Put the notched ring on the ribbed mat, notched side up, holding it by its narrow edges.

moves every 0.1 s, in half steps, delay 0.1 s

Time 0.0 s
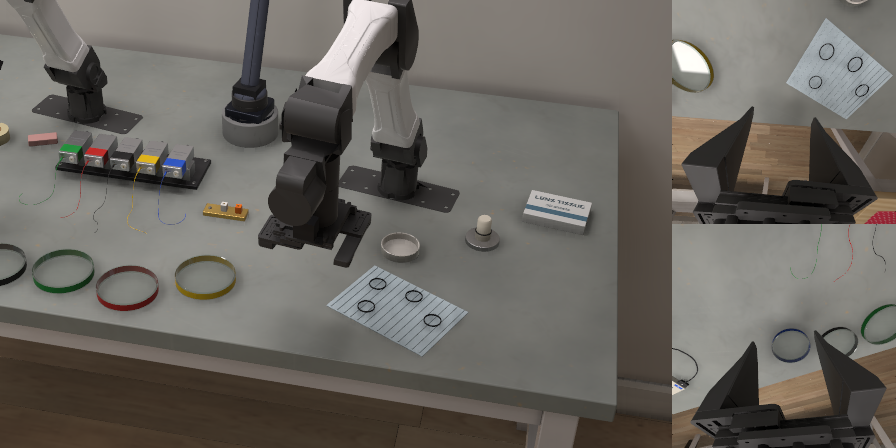C537 R365744610500600499593499464075 L504743555499600500592501462075

hold
L513502499490486497500
L533504498477466490500
L561506513464442484500
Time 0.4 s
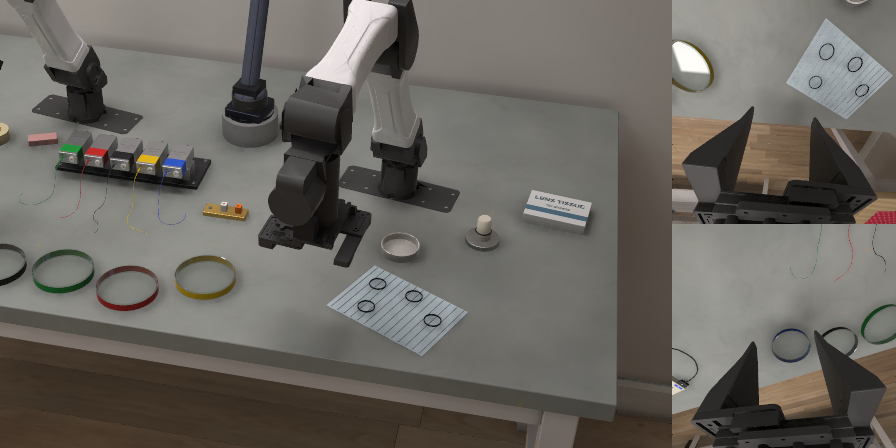C537 R365744610500600499593499464075 L504743555499600500593501463075

L587500535453422480495
L604492552446408476500
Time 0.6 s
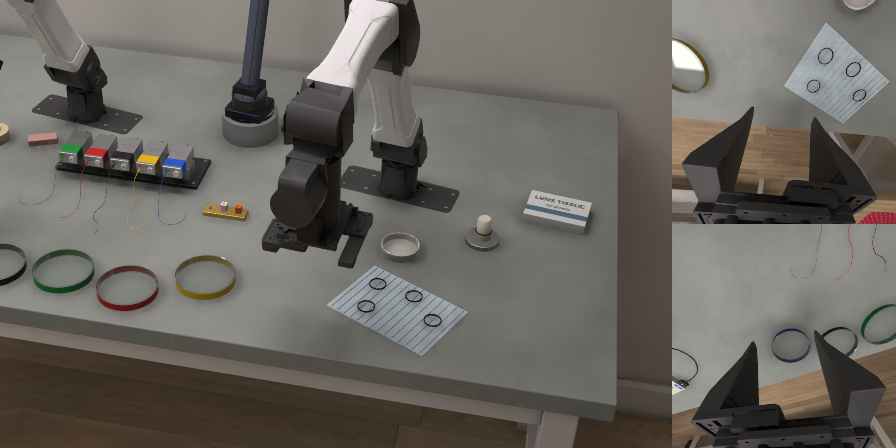C537 R365744610500600499593499464075 L507746557503600497596496472070

L614490565443400475496
L615494575442398473500
